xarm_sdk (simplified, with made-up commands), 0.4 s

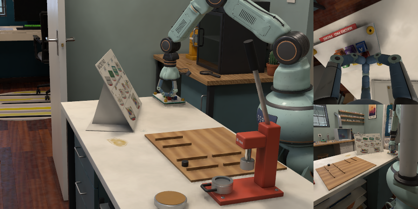R 321 -454 37, -1 0 -100, 75 66 -1, 3, tips 0 -9 131, 8 5 132, -8 5 132. Base. Camera 1094 1587 590, -32 -91 -26, -95 32 2
arm.set_servo_cartesian([321.3, -453.6, 37.2, -179.7, -0.3, 131.0])
arm.set_gripper_position(17)
arm.move_thumb(0.0, -9.2, 131.5)
arm.move_index(8.4, 4.8, 131.6)
arm.move_middle(-8.2, 4.7, 131.6)
base.move(0.0, 0.0, 0.0)

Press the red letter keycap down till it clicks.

arm.set_servo_cartesian([321.3, -453.6, 27.8, -179.7, -0.5, 131.0])
arm.set_gripper_position(0)
arm.move_thumb(0.0, -6.2, 129.4)
arm.move_index(3.4, 1.8, 128.0)
arm.move_middle(-3.2, 1.8, 128.0)
